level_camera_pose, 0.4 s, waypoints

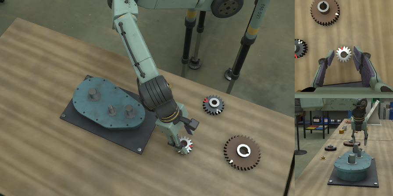R 70 864 290, 34 92 -21, -52 0 -85, 55. Camera 939, -5 89 45, 100 6 0
R517716323534592479448500415055

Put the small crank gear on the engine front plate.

R517724323533592479447500415055
